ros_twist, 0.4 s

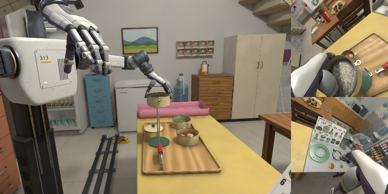R 536 -232 476, 0 0 -100, 100 0 0, 96, tips 15 -12 123, 21 106 124, 4 106 125, -13 107 122, -28 104 102. L 467 344 276, -10 -5 -99, -87 -48 11, 96, tips 15 14 121, 22 -117 116, 4 -118 119, -12 -115 117, -27 -107 100. Base. Camera 844 -547 503, -44 87 -23, 90 44 -4

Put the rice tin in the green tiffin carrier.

right_twist: {linear: {x: 0.000, y: 0.000, z: 0.000}, angular: {x: 0.00, y: 0.00, z: 0.00}}
right_gripper: {position: 0.096}
right_thumb: {thumb_x: 0.000, thumb_y: 0.000, thumb_z: 0.000}
right_index: {index_x: 0.000, index_y: 0.000, index_z: 0.000}
right_middle: {middle_x: 0.000, middle_y: 0.000, middle_z: 0.000}
right_ring: {ring_x: 0.000, ring_y: 0.000, ring_z: 0.000}
right_little: {little_x: 0.000, little_y: 0.000, little_z: 0.000}
left_twist: {linear: {x: -0.006, y: -0.006, z: -0.035}, angular: {x: 0.00, y: 0.00, z: -0.03}}
left_gripper: {position: 0.096}
left_thumb: {thumb_x: -0.002, thumb_y: 0.002, thumb_z: 0.001}
left_index: {index_x: 0.000, index_y: 0.000, index_z: 0.000}
left_middle: {middle_x: 0.000, middle_y: 0.000, middle_z: 0.000}
left_ring: {ring_x: -0.001, ring_y: 0.002, ring_z: 0.000}
left_little: {little_x: 0.000, little_y: 0.000, little_z: 0.000}
cmd_vel: {linear: {x: 0.000, y: 0.000}, angular: {z: 0.000}}
